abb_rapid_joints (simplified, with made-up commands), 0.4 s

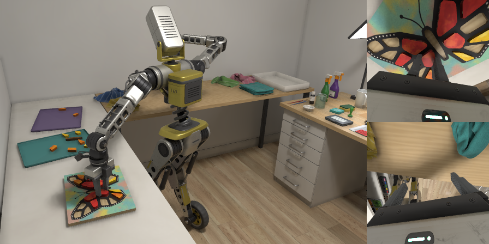R joints -8 110 27 121 -64 95 -142, 321 -337 257, 0 0 -100, 0 -100 0, 110. L joints 73 145 -127 63 129 -59 -85, -229 655 37, 0 0 -100, 24 -97 0, 30. Torso joints 393. Base. Camera -1119 1179 750, 62 -68 -39, -74 -67 1
T_ROB_R: MoveAbsJ [-8.0,110.1,26.7,120.6,-63.7,94.5,-142.1], v10, fine, tool0;
T_ROB_R: g_MoveTo 110.0;
T_ROB_L: MoveAbsJ [72.9,144.8,-126.9,62.5,129.3,-58.7,-84.9], v10, fine, tool0;
T_ROB_L: g_MoveTo 30.3;
Set_torso [393.3];
Set_base [0.0,0.0,0.0];

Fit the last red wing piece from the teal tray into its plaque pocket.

T_ROB_L: MoveAbsJ [73.0,144.9,-126.9,62.6,129.2,-58.7,-85.3], v10, fine, tool0;
T_ROB_L: g_MoveTo 44.3;
